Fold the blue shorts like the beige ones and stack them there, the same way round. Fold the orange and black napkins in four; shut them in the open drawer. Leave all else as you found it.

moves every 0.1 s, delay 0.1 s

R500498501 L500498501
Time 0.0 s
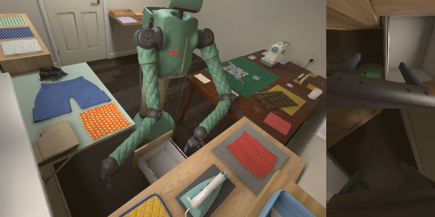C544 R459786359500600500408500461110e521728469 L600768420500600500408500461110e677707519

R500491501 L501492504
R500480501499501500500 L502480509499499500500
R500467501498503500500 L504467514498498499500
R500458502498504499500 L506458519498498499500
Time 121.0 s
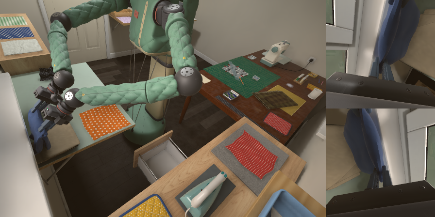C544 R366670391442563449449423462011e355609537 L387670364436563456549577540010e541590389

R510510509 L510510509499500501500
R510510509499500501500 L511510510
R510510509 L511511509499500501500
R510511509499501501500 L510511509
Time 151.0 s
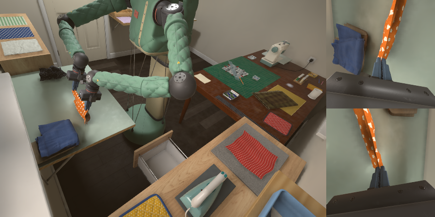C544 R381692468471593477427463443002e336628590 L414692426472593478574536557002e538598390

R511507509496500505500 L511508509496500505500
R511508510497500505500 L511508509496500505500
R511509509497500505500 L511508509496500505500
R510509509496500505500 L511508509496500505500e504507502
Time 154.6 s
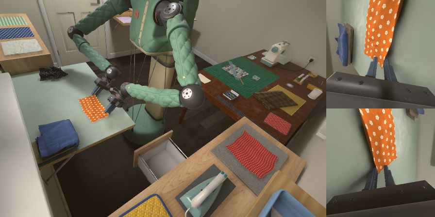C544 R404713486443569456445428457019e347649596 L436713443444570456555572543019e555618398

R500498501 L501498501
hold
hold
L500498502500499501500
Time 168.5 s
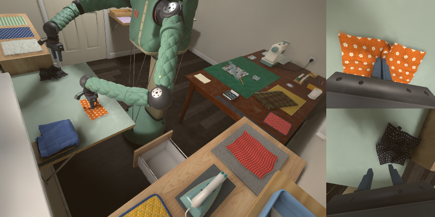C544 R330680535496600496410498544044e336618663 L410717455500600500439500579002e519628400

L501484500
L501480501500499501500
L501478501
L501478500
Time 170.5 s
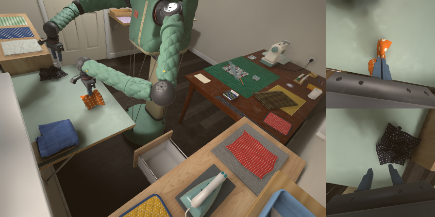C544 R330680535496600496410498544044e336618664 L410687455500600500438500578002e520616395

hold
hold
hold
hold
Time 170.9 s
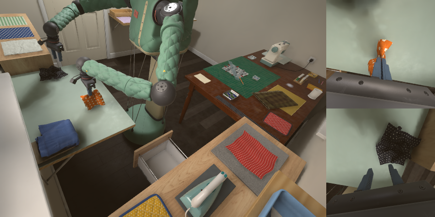C544 R330680535496600496410498544044e336618664 L410687455500600500438500578002e520616395

hold
hold
hold
hold
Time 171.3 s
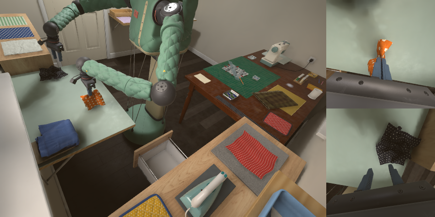C544 R330680535496600496410498544044e336618664 L410687455500600500438500578002e520616395

hold
hold
R505500497498497500500
R509501493496494499500
R513502490494490499500e500503496
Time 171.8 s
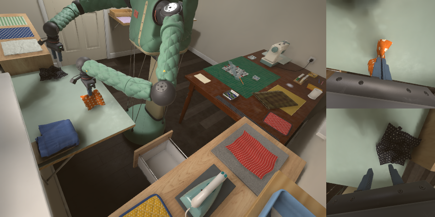C544 R330680535496600495410499543044e337618664 L410687455500600500438500578002e520616395

R516502488493488499500e500503497 L502498500
R517502487492487499500
R517503487491487498500
R516503487491487498500
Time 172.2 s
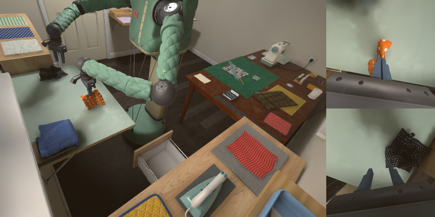C544 R336681530500599485404504527044e337619664 L410687455500600500438500578002e521616395

R517503487491487498500
R517503488492487498500
R517502488492487499500
R516502487492487499500
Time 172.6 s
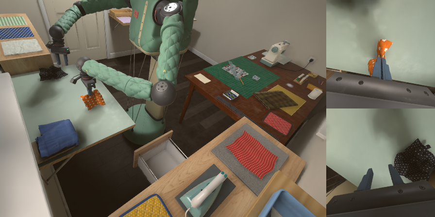C544 R343683524507596474401509508044e338622665 L410687455500600500438500578002e521616395

R517503486491487498500
R517503487491487498500
R517503487491487499500
R516502487492487499500
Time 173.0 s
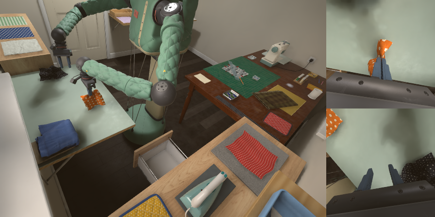C544 R349685519515592464401511487044e340625665 L410687455500600500438500578002e521616395

R517503487492487498500
R517503487492487498500
R517503487491486498500
R516502487491487499500
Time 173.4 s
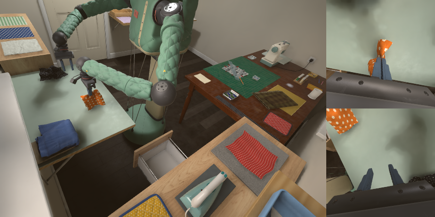C544 R356687513525587457406511468044e341628663 L410687455500600500438500578002e521616395

R516502488492488499500e500508488
R514502490493490499500
R510501493495492499500
R506501497
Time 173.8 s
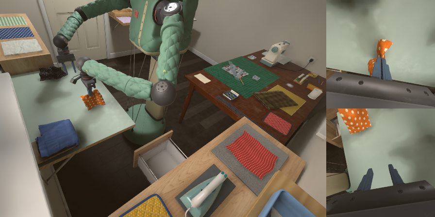C544 R362688508534581453414508450044e341631660 L410686455500600500438500578002e521616395

hold
R501499500
hold
L502498500
L508496495
L516493490
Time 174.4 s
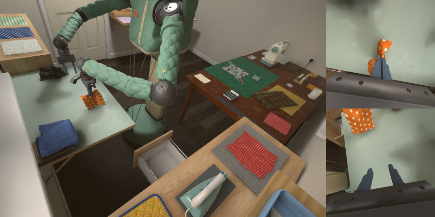C544 R363689507537580453415507447044e341632659 L411686455500600500438500578002e521616395

L525489484
L531487482501501500500
L533487480e533482495
L534488480
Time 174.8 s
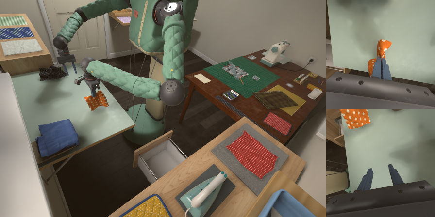C544 R363689507537580453415507447044e341632659 L419683449500600500438499579002e532611393

L533490481
L533492482
L533494482
L534496483
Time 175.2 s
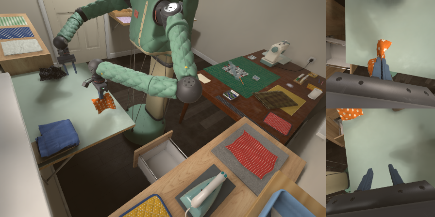C544 R363689507537580453415507447044e341632659 L433679441500600501438499579002e549604393

L535498483
L535499485
L536500485
L537500485
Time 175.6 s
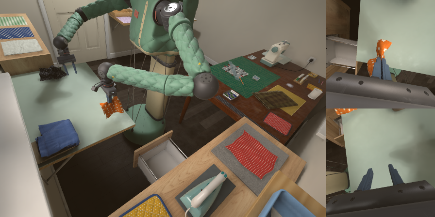C544 R364688507537580453415507447044e341632659 L448678434500600501438499579002e566598395

L536500485
L537500486499500499500
L537501487
L538502486
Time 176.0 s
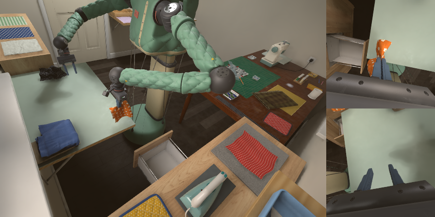C544 R364688507537580453415507447044e341632659 L463679427500600500438500579002e582590399

L537502486
L537502487
L537502488
L537502488
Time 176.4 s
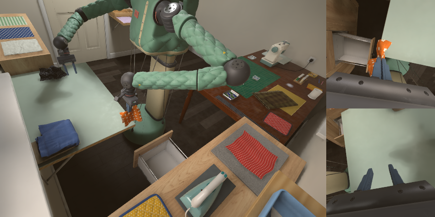C544 R364688507537580453415507447044e341632659 L479681421500600500438500579002e596582406

L537503488
L536503488
L535504489
L535504489
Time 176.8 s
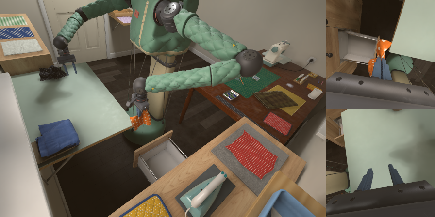C544 R364688507537580453415507447044e341632659 L494682416500600500439500579002e608572413

L534504488e517487513
L534505488e517490514
L534507488499500499500e514491512
L535511489498500499500e511490510
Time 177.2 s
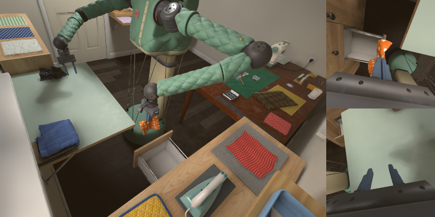C544 R364689507537580453415507447044e341632659 L509685411500600500438500579002e617565420

L536515489498500498500
L536519488497500498500
L536522488
L534524489498500499500
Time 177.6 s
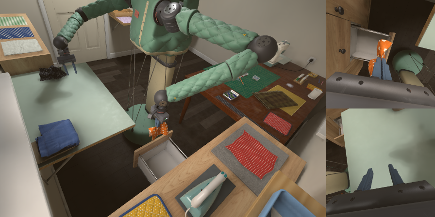C544 R364689507537580453415507447044e341632659 L524692405503600497439504579002e621560424

L531526490498500498500
L528528491497500498500
L523529492
L517529493498500499500
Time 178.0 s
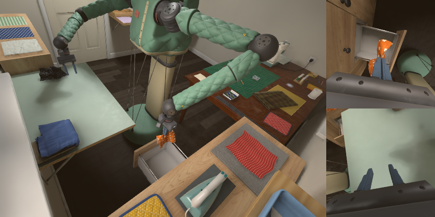C544 R364689507537580453415507447044e341632659 L537703401505600495439507579002e622559424

L511530495497500498500
L507529497497500498500
L505531497497500498500
L505533498497500498500
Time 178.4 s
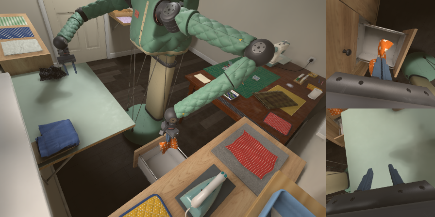C544 R364689507537580453415507447044e341632659 L542716398507599492439511578002e617565420

L504535499497500498500
L504537498497500498500
L503539499497500498500
L502539500497500498500
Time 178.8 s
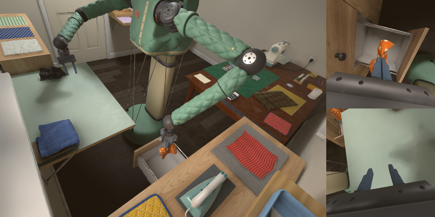C544 R364689507537580453415507447044e341632659 L544732397510599488439515578002e611574415

L501533501498500498500
L500522500498500499500
L500511501
hold
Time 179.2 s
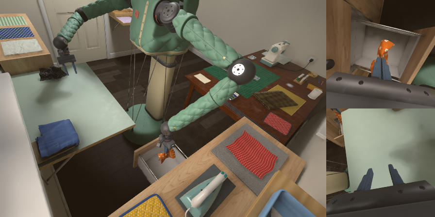C544 R364689507537580453415507447044e341632659 L544746396512598485440519577002e604584410

hold
hold
hold
hold
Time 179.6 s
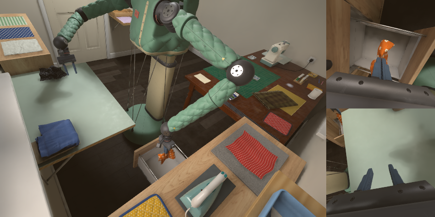C544 R364688507537580453415507447044e341632659 L544747396512598485440519577002e603585410

hold
L499498501
hold
hold
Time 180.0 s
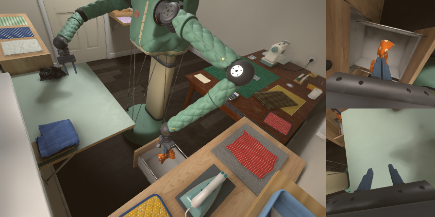C544 R364689507537580453415507447044e341632659 L544747396512598485440519577002e603585410

hold
hold
hold
hold
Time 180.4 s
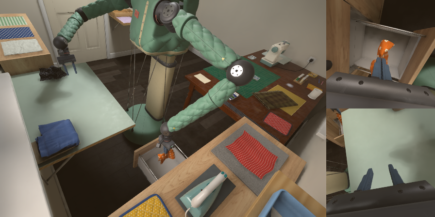C544 R364689507537580453415507447044e341632659 L544747396512598485440519577002e603585410

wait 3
L500500501
L501506500499500499500
L502513498498500498500
L503519496496500497500
L504523494495500497500e482522493
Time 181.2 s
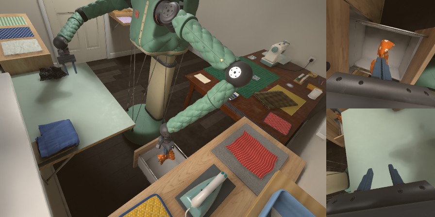C544 R364689507537580453415507447044e341632659 L544750396513598484440521577002e601588409

L505524493496500497500e481522493
L505523490496500497500e481522494
L507523490495500496500
L507523491495500496500
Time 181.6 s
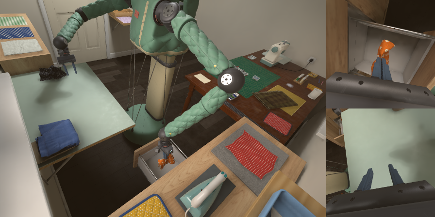C544 R364689507537580453415507447044e341632659 L546761392518596478441528576002e595596407

L507521490495500497500
L507519488495500497500
L508519487496500497500
L509518486496500497500
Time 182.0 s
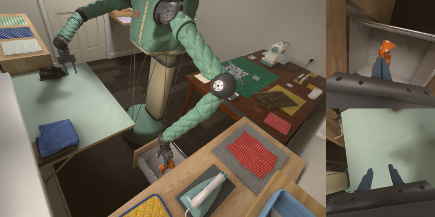C544 R364689507537580453415507447044e341632659 L549771387522593472443536574002e589604406

L510517485496500498500
L512516483497500497500
L512515482497500497500
L512514481496500498500
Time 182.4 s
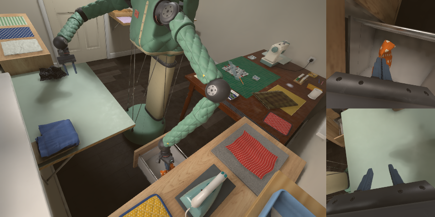C544 R364689507537580453415507447044e341632659 L553779381526591468444542572002e585611406

L513514482496500498500e487516500
L514514481497500497500e485517500
L513514481497500498500e486517501
L513514484497500498500
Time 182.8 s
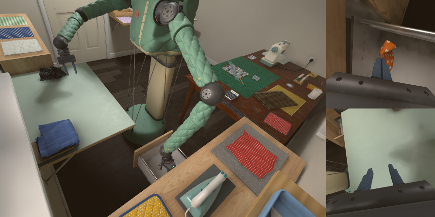C544 R364689507537580453415507447044e341632659 L559786372529588463446547570002e581617406

L512511487
L508507491
hold
L501499500
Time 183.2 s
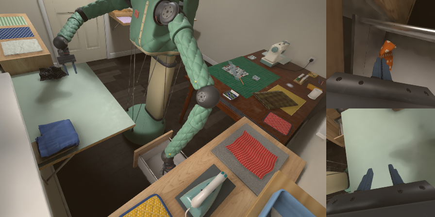C544 R364689507537580453415507447044e341632659 L564791366531587461446549569002e578622407

hold
hold
L498501502
L497505504499500500500
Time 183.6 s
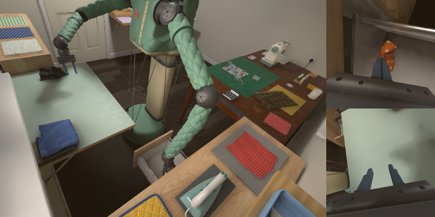C544 R364689507537580453415507447044e341632659 L564792366531587461446549569002e578623407

L495508507
L495509508
L494509509
L494509509
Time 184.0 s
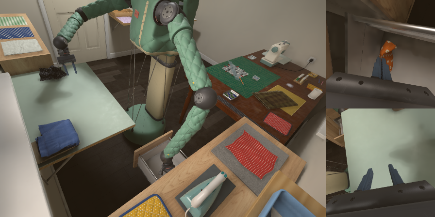C544 R364689507537580453415507447044e341632659 L562795368531587461446550568002e576626408

L493509509
L493509509
L493508510
L493508511
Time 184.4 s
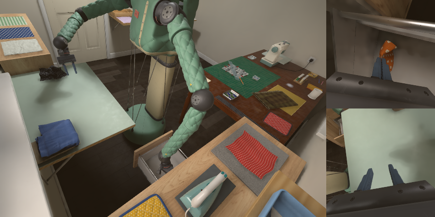C544 R364689507537580453415507447044e341632659 L559800371531587461446550568002e573631410

L493508511
L493508510
L493508510e488511502
L493508511
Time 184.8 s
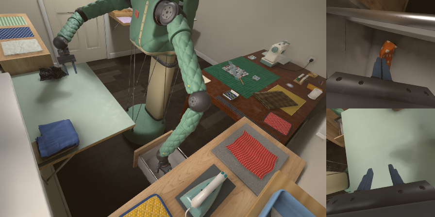C544 R364689507537580453415507447044e341632659 L556804375531587461446550568002e571635411

L492508510
L494508510
L493508510
L493508510
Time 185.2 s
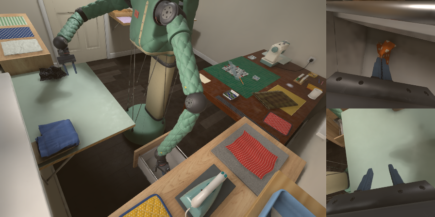C544 R363689507537580453415507447044e341632659 L553808379531587461446550568002e568639412

L493508510
L493508510
L493509510
L494508509
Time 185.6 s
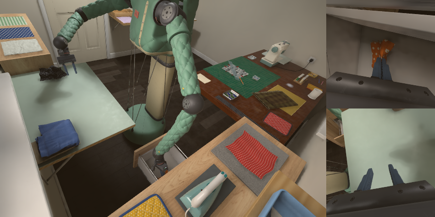C544 R364689507537580453415507447044e341632659 L550812383531587461446550568002e565643414

L495506508
L496504507
L498501504
hold
